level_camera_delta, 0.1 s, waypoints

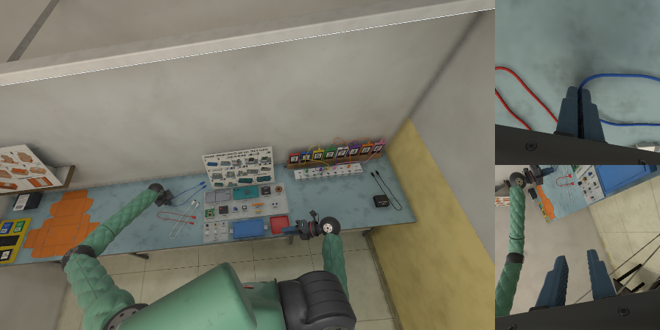R 50 1129 296, -90 43 5, 42 90 -15, 24. L -677 1392 568, 0 100 0, 82 0 58, 3. Base. Camera 1422, -10 85 51, 99 11 0

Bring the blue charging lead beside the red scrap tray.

R500500500 L540390530500500500501 B500500500
